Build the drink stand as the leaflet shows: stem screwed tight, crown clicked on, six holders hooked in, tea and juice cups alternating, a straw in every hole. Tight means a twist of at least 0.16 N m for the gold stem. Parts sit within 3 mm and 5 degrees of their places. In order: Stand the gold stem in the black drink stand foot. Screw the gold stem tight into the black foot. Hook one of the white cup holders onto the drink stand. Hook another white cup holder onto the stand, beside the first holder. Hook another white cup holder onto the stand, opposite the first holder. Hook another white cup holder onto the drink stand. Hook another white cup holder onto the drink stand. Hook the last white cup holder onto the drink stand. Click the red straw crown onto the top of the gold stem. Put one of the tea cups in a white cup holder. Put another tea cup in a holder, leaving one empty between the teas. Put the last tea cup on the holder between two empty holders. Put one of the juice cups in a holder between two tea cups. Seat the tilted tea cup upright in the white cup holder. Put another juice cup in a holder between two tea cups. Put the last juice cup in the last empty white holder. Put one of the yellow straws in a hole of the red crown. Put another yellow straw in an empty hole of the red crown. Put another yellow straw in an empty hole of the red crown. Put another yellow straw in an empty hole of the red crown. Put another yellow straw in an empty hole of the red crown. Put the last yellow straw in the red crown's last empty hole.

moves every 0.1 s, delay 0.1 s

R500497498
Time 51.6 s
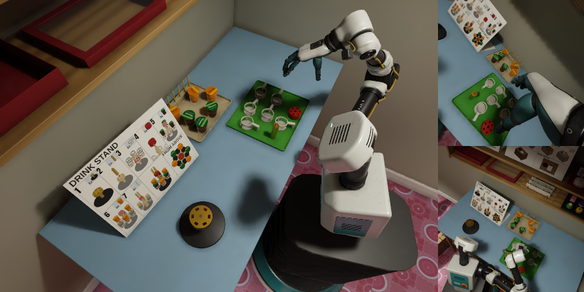C558 R574658427500600500402500522096t515488623i521606624m504606625r487607622l472604602e654665435

Rm500498500
Ri498500500m500481499r500489501l500498501
Ri496500500m500456485r500458494l502476507
Ri495500500m502446462r502437467l506446496
Rm502460457r503451448l507440468
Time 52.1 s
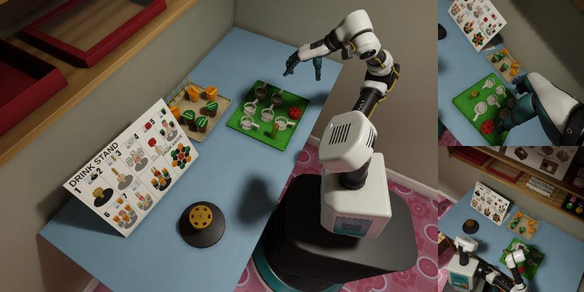C558 R574658427500600500402500522085t515488623i518605624m504571616r487575619l473588608e654665435

Ri498500500m502484470l505463455
Rl501490466
Rm500499494l500500486
Rm500500496r500500498l500502495
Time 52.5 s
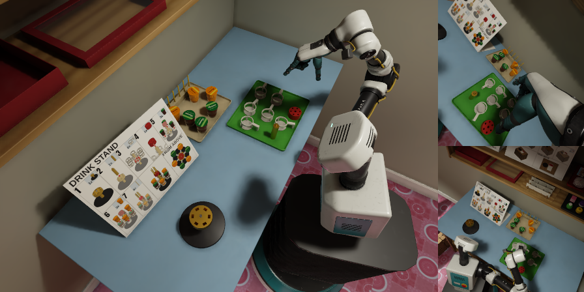C558 R574658427500600500402500522072t515488623i515605624m506544578r490540571l479538564e654665435

R501496498m500500497r500501496l500501497e496502504
R501493498e497500505
R501488497r500500498e497496506
R501483497r500500499e496492508
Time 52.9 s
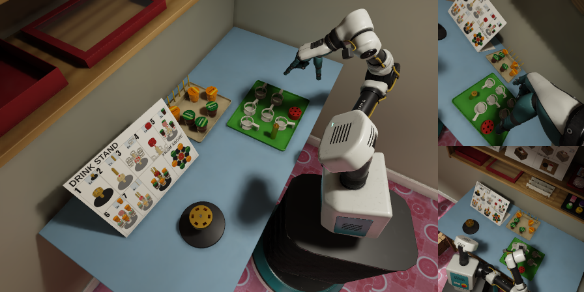C558 R574657427500600500402500522072t515488623i515606624m506544575r490540567l478539560e654665435

R502480497500500501500e495489510
R501477497e497483507
R501473498e504474500
R500469498501500500500e513462491
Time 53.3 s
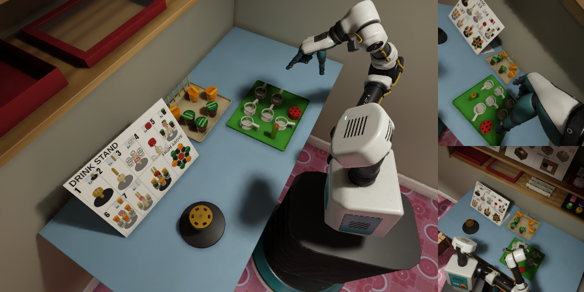C558 R574650427499600499402499522072t515488623i515606624m506544575r490540566l478539560e654659436

R500471497e509466495
R500473497e504473500
R499475498e499479507
R499475499e498480507
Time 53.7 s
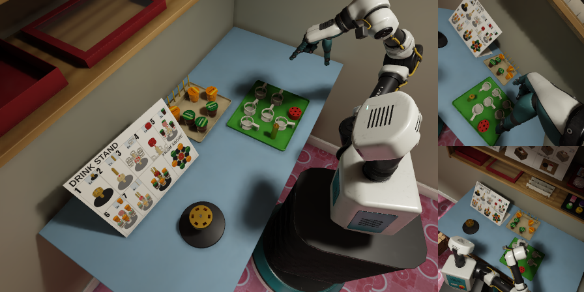C558 R575640427499600500402499522072t515488623i515606624m506544575r490540566l478539560e659644433

R499475498e498479507
R499475497e499478506
R499474497e501476503
R499473498e502474501
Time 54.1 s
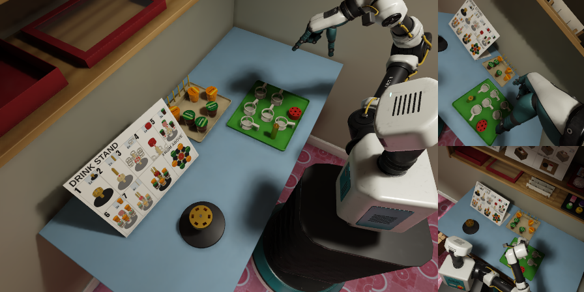C558 R575631427499600500402499522072t515488623i515606624m506544575r490540566l478539560e660634434

R499473498e504472499
R498475498e501476502
R498476498e499479505
R498475498e501476502
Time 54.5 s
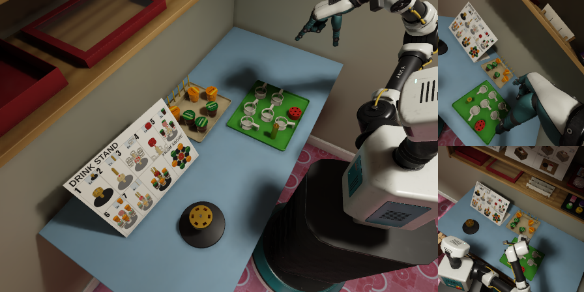C558 R575621427499600500402499522072t515488623i515606624m506544575r490540566l478539560e663622432

R498475498e501475501
R498475498e500478503
R498475498e501476502
R498475499e501476501
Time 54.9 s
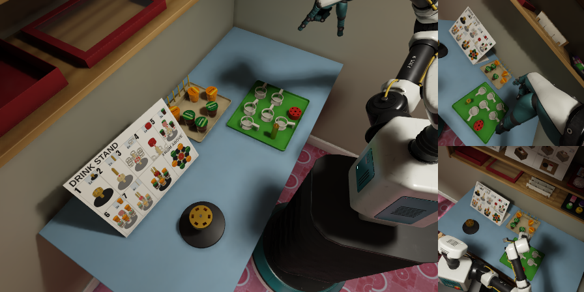C558 R575612427499600500402499522072t515488623i515606624m506544575r490540566l478539560e664611432

R498476499e500477502
R498477498e499481504
R497478498e498481505
R497476498e500477502
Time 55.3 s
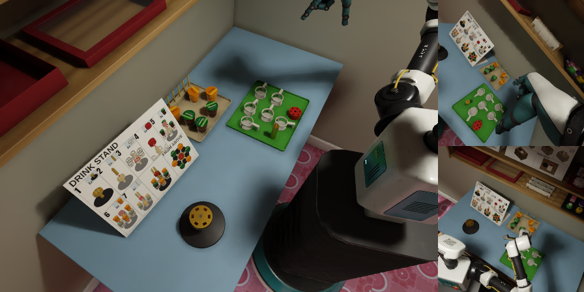C558 R575604427499600500402499522072t515488623i515606624m506544575r490540566l478539560e666600430

R497475498e501475501
R498475498e501475500
R498477498e498481505
R497478499500500499500e497483506
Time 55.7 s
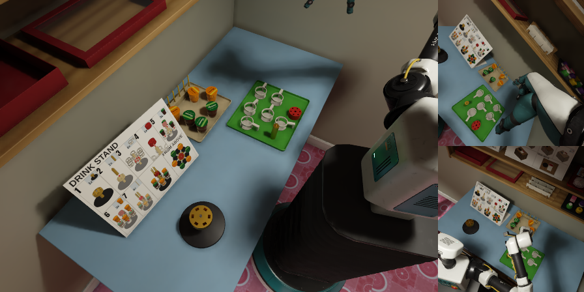C558 R575595427499600500402499522072t515488623i515606624m506544575r490540566l478539560e667589429

R497477499e496482507
R497475499e498479505
R497474498e498479504
R497475498e498480505
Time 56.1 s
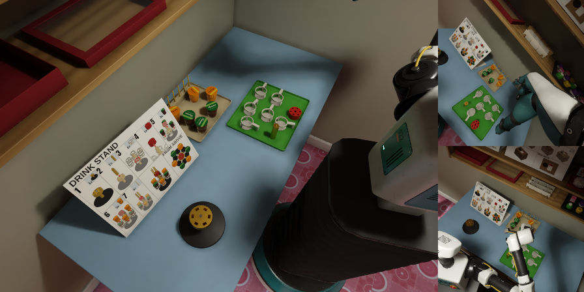C558 R574586427500600500402500522072t515488623i515606624m506544575r490540566l478539560e667579429

R497475498e498481505
R497477498e495486508
R497480498e491495515
R497484498e489502518
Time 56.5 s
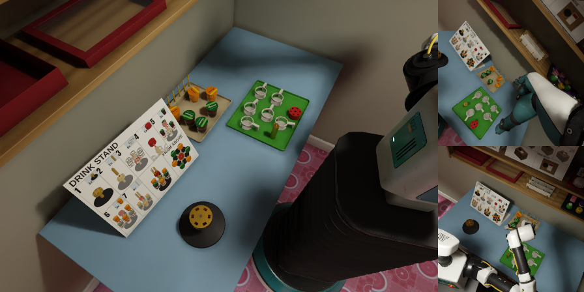C558 R574577427500600500402500522072t515488623i515606624m506544575r490540566l478539560e668569429

R497488499e492501512
R497493499e496500505
hold
hold
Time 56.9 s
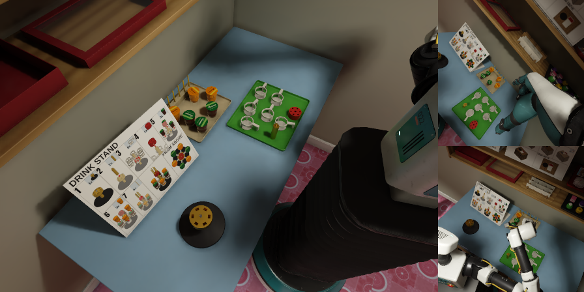C558 R574574427500600500402500522072t515488623i515606624m506544575r490540566l478539560e665568433

hold
hold
hold
B499502503
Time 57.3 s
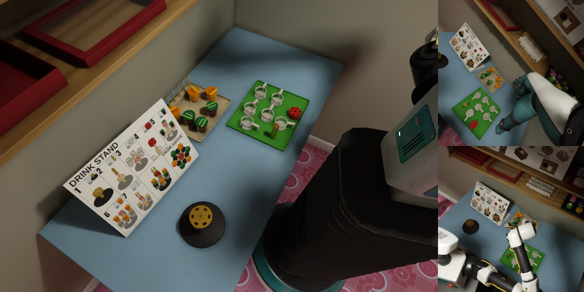C558 R574574427500600500402500522072t515488623i515606624m506544575r490540566l478539560e665568433

B495507512
B488516527
B481525542
B475533555
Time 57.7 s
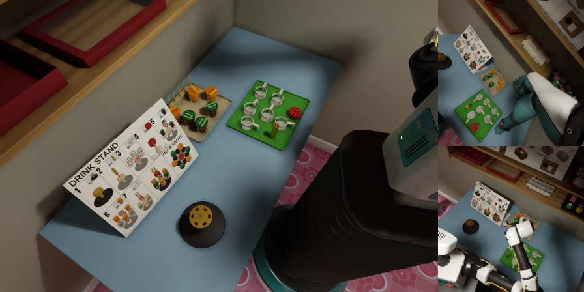C558 R570575422500600499401500517072t515488623i515606624m506544575r490540566l478539560e663567431

B471538565
B468541572
B467542574
R499497502 B466542574
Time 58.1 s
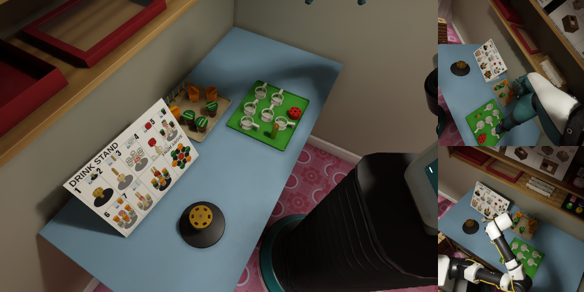C558 R562574391500600500400500498072t515488623i515606624m506544575r490540566l478539560e652567420

B469540569
B472536562
B478529550
B484521537
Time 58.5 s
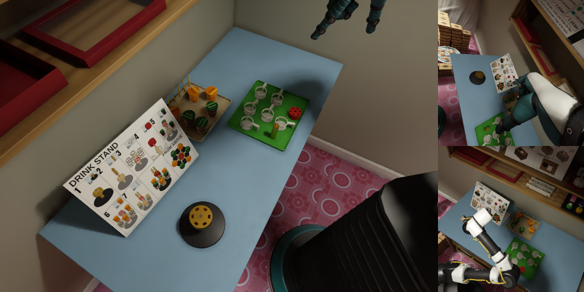C558 R560574362500600500402500479072t515488623i515606624m506544575r490540566l478539560e640568407

B491513521
hold
hold
hold
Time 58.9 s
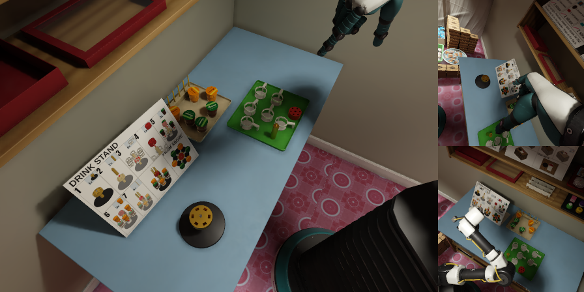C558 R560574354500600500403500474072t515488623i515606624m506544575r490540566l478539560e637569402

hold
hold
hold
hold
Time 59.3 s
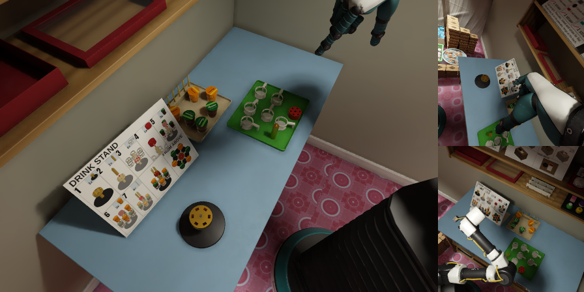C558 R559574354500600500403500474072t515488623i515606624m506544575r490540566l478539560e638568401

hold
hold
hold
hold
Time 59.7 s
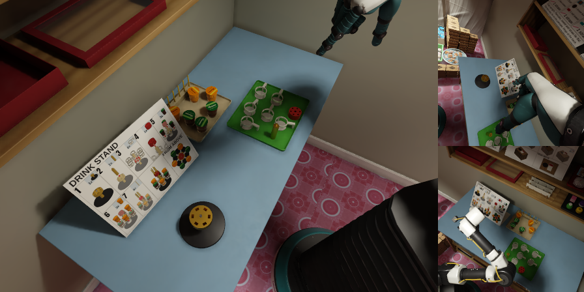C558 R560574354500600500403500474072t515488623i515606624m506544575r490540566l478539560e638568401

R498498497501499500500
R496499499502497499500
R492501501502495499500
R489502502503493498500
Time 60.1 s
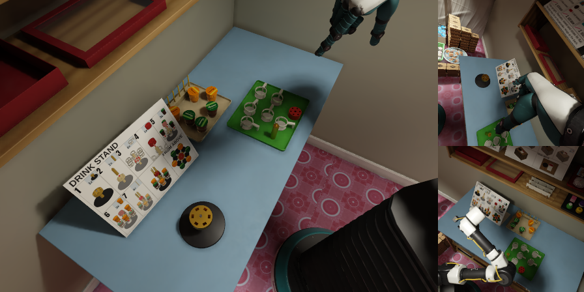C558 R559575355501600501404501472072t515488623i515606624m506544575r490540566l478539560e638567401

R486504504503491498500
R485506506504490498500
R483508506504488498500
R481511508505486497500
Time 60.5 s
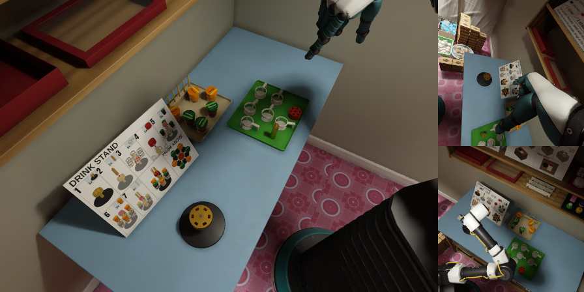C558 R554577358502600506408504460072t515488623i515606624m506544575r490540566l478539560e632569402

R480513510505485497500
R478516512505483497500
R476520514505482497500
R475524516505482497500
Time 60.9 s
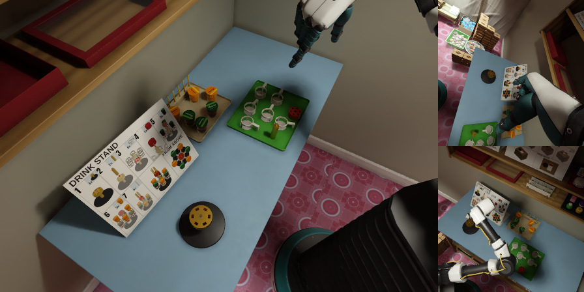C558 R546584363505599513420511442072t515488623i515606624m506544575r490540566l478539560e625572403

R475528517505481497500
R476533518504480497500
R477537519503479497500e478518500
R478542520503479497500e480517499
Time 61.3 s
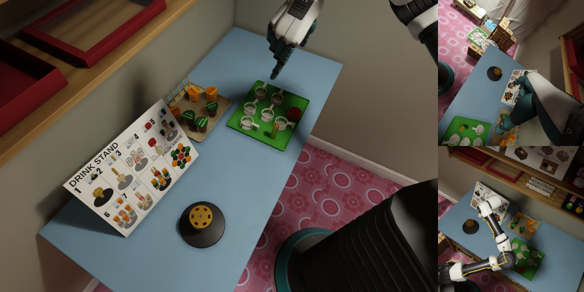C558 R537597371505598519439518423072t515488623i515606624m506544575r490540566l478539560e616578403

R481545522503479497500e484514499
R484549522501478497500e483523499
R487553524500478497500e486524499
R491557524500479497500e488526499
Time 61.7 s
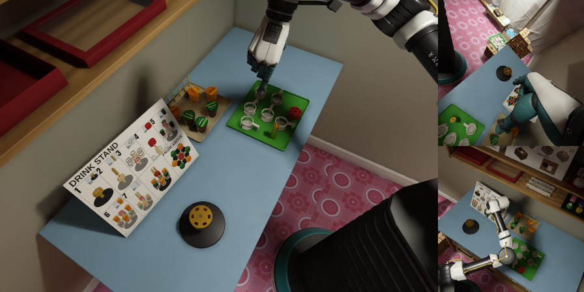C558 R529616380503597522465522409072t515488623i515606624m506544575r490540566l478539560e609585403

R496559524499480498500
R501560524499480498500
R507560523498481498500
R512561522497481498500
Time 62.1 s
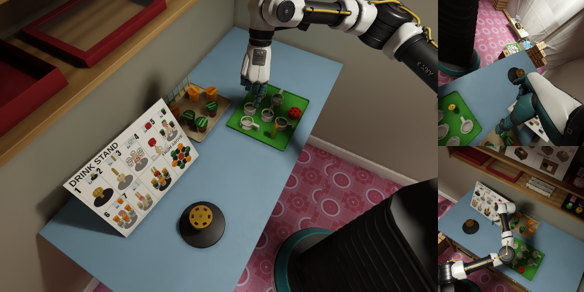C558 R528641391500598521492521402072t515488623i515606624m506544575r490540566l478539560e605594402

R516559522496482498500
R520557520496483498500
R524555519496485498500
R527551517496486498500
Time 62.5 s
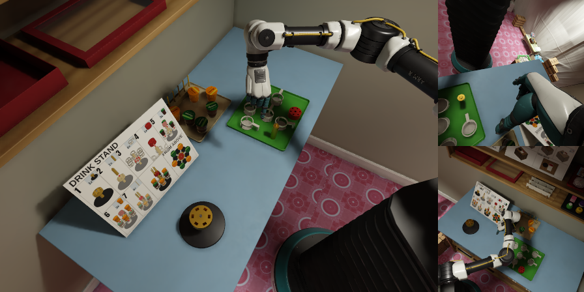C558 R534665399499599515516515402072t515488623i515606624m506544575r490540566l478539560e604605402

R529547516495487498500
R530543514495488499500
R530538513496490499500
R528532511496491499500
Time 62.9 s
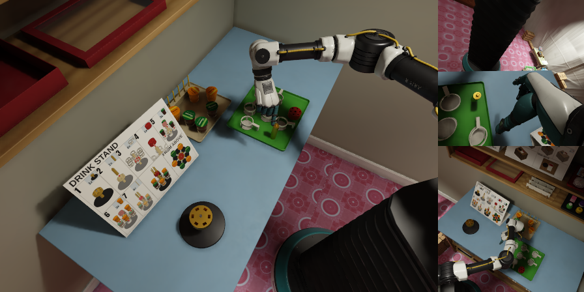C558 R544684406499600507533507406072t515488623i515606624m506544575r490540566l478539560e606613401

R527528508496492499500
R524523507497493499500
R521518505498495499500
R517513504498496499500
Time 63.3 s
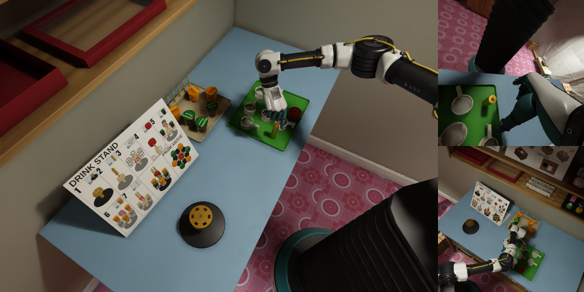C558 R554696410500600502543502410072t515488623i515606624m506544575r490540566l478539560e608618401

R513509502
R508504500499498500500
hold
R501498498500500500500
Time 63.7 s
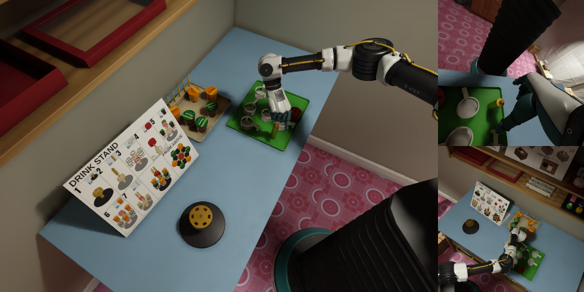C558 R558700411500600500546500411072t515488623i515606624m506544575r490540566l478539560e610620401

hold
hold
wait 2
R502497498
R502496497
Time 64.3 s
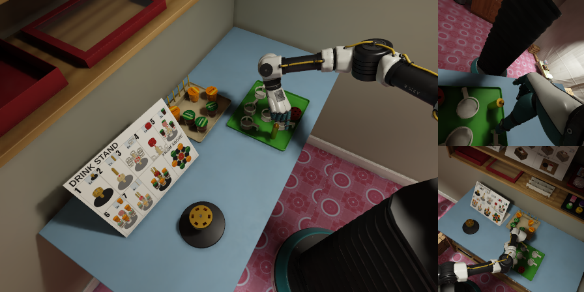C558 R558700411500600500546500411072t515488623i515606624m506544575r490540566l478539560e610620401

R502495496
R502496497
hold
hold
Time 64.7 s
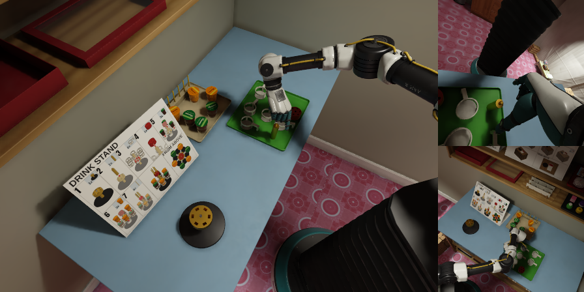C558 R559699411500600500546500411072t515488623i515606624m506544575r490540566l478539560e610618401

R502502498t500508502i500493502
R502506497t500512501i500489501
R502507497t500512501i500487501
R501504497t500511500i500488500
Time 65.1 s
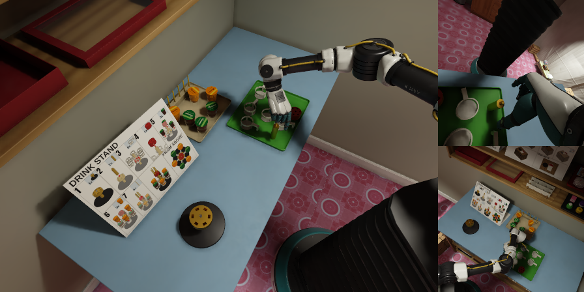C558 R559701410500600500546500411057t515497625i515596626m506544575r490540566l478539560e610620401

Rt500511500i500488500
Rt500501500i500499500
Rt500510500i500490500m500500498r500500499l501500499
Rt500503500i500496500m500500499r499500500l501500500
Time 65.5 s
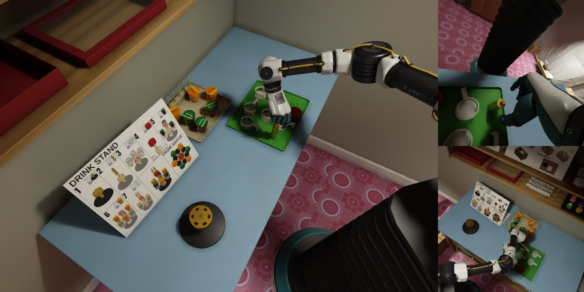C558 R559702410500600500546500411043t515506625i515586626m506544574r490540566l478539560e610622400

Rm500500501r499500500
Rt500502500i500497500m500500501r500499500
Rt501514498i501485498m500500498r500500498l500500498
Rt500501500i500501500m501500500r501500500l500500499
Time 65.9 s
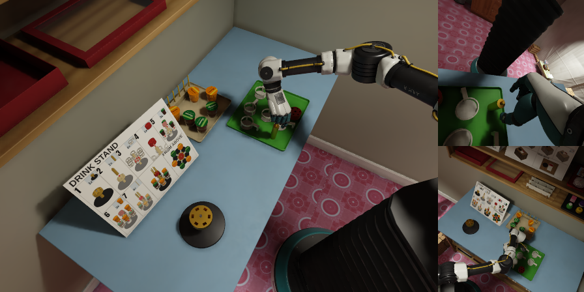C558 R559702410500600500546500411034t515512625i515578626m506544574r490540566l479539560e610622400

Rm500500501
Rr500500501l500500501
hold
R501503499t500504500i500496500
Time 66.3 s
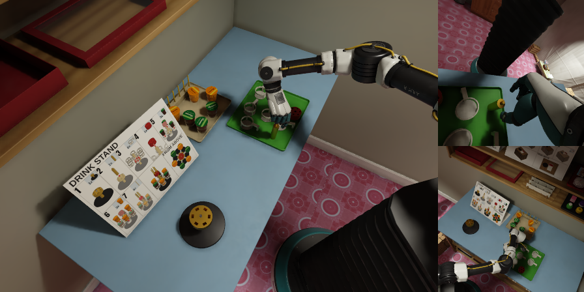C558 R559702410500600500546500411034t515512625i515580626m506544574r490540566l479539559e610622400

R501514498t500512499i500489499m500500498r500500498l501500499
R502522497t500506499i500496499m500500499r500501500l501500500
R502524497t500499500i500502500m500500501r500500501
R501520498m500500501r500500501l500500501
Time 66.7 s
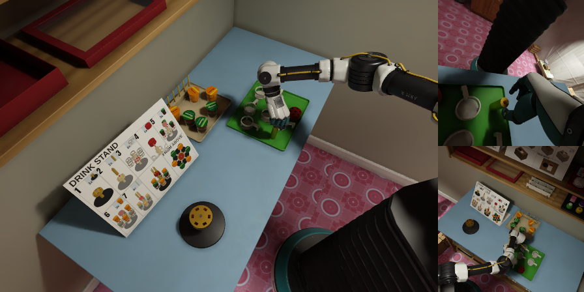C558 R559709410500600500545500411023t515520624i515574625m506544573r490540565l479539559e610629398

R501516498
R501510498t500499500
hold
hold
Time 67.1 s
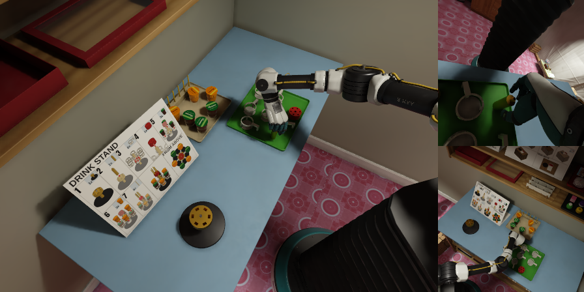C558 R559715410500600500546500411029t515516624i515577625m506544574r490540566l479539560e607636393

hold
Rt500505500i500495500
hold
Rt500505500i500495500
Rt500504500i500495500
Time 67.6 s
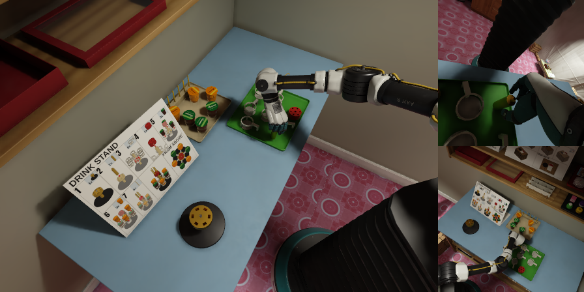C558 R559715410500600500546500411024t515520624i515574625m506544574r490540566l479539560e607636393

Rt500504500i500495500
Rt500504500i500495500
Rt500504500i500495500
Rt500505500i500495500
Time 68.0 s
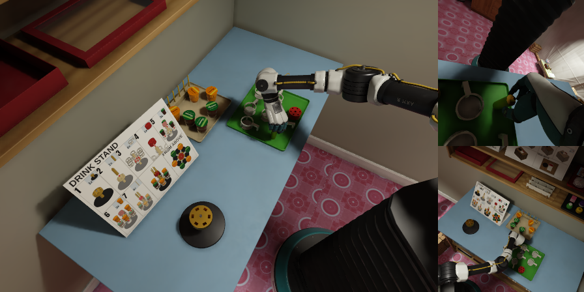C558 R559715410500600500546500411016t515524625i516568625m506544574r490540566l479539560e607636393

Rt500505500i500495500
Rt500501500i500499500
Rt500505498i500494498m500500499r500500499l500500499
Rt501511497i501489497m500500497r500500497l500500497
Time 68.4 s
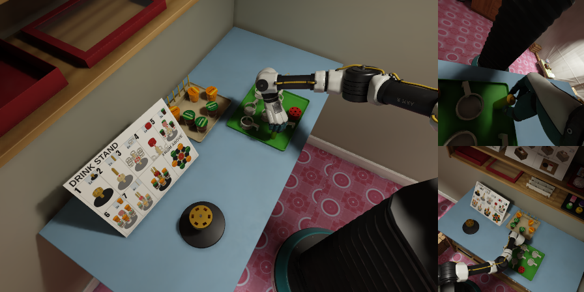C558 R559715410500600500546500411012t515527625i516565626m506544574r490540566l479539560e607636393

Rt501515496i502486496l501500497
Rm500500497r500500497
Rt501515496i502486496m500500497r500500497l501501498
Rm500500497r500500497l500500498
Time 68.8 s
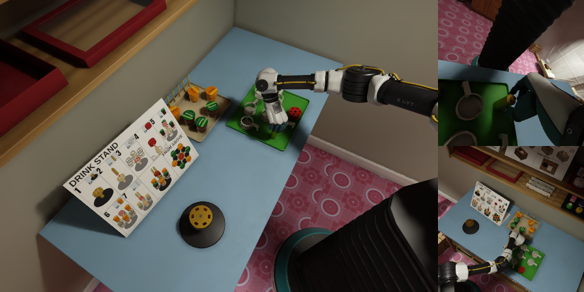C558 R559715410500600500546500411011t515528624i516564625m506544571r490540563l479539557e607636393

Rm500500497r500500497l500500498
Rm500500497r500500497l500500498
hold
R501496498m500500497r500501498l500501498
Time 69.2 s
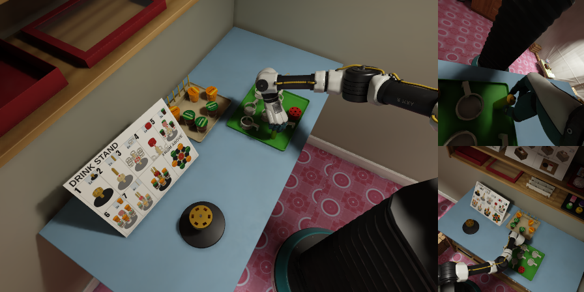C558 R559715410500600500546500411011t515528624i515563625m506544567r490540559l479540554e607636393

R500487497
R497478494
R489476483500504500500m500501498r499501499l500501499
R480480471500507500500
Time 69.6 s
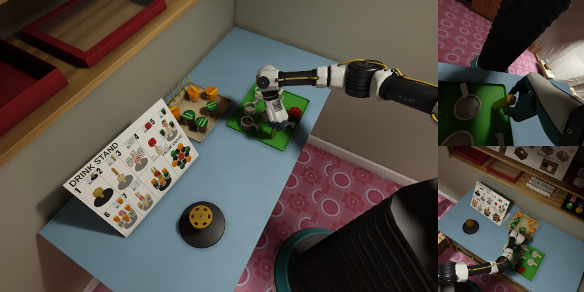C558 R558710409500600500546500411010t515528624i515564625m506544564r490541558l479541552e609633395

R472484461500510500500
R468486457500511501500r500501499
R466487455500511501500
R467487456500511501500
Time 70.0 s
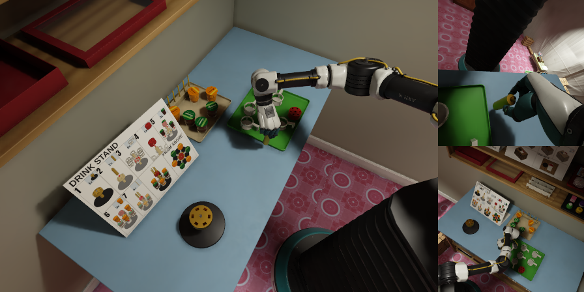C558 R547705394500600500533500406011t515528624i515564625m506545563r490542557l478541552e608632396

R467487456500511500500
R467487456500512500500
R466487455499512500500
R467487456500511501500
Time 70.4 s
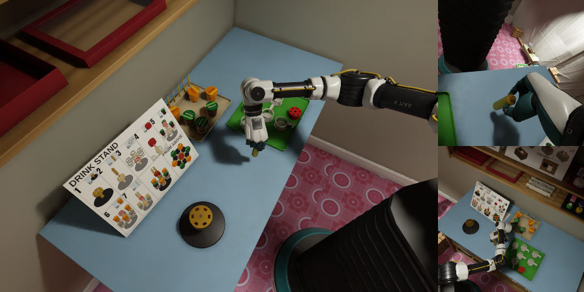C558 R533700377500600501518500402011t515528624i515564625m506545563r490542556l478541551e603639390

R467487456500511501500
R468487456500511501500
R467487456500511500500
R467487456500511501500
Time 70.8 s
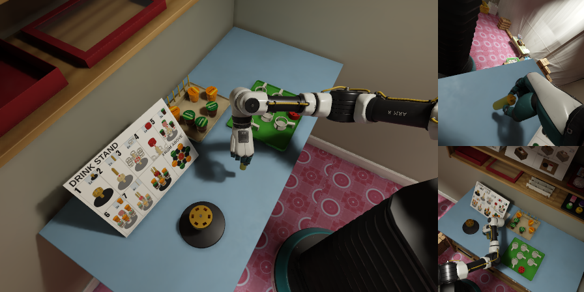C558 R520696360500600500503500400011t515528624i515564625m506545563r490542556l478541551e596647380

R467487456500511501500
R468488457500511501500
R467487456500511500500
R468487457500511500500
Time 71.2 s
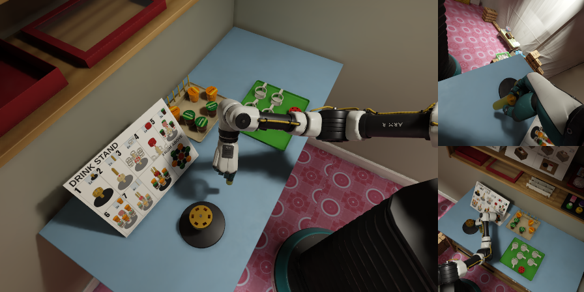C558 R506692343500600500488500401011t515528624i515564625m506545563r490542556l478541551e586652365

R468486456500511501500
R469487457501511501500
R469487458500511501500
R471488462500510501500
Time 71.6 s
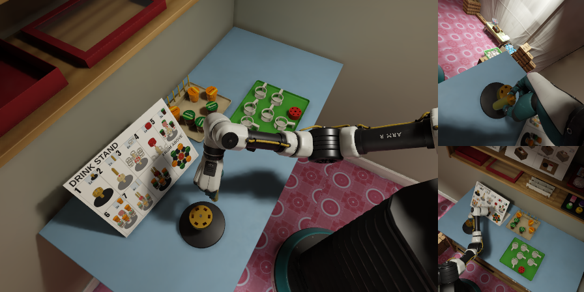C558 R493687325501600500473500404011t515528624i515564625m506545563r490542556l478541551e575653347

R477492469500508501500
R483496475501506501500
R491501485501504501500
R497504493
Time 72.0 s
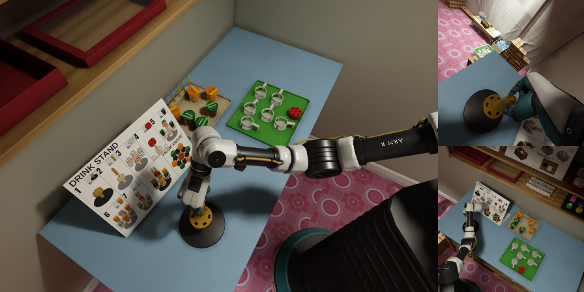C558 R483686314500600500463500407011t515528624i515564625m506545563r490542556l478541551e568649334

R500503498
hold
hold
hold
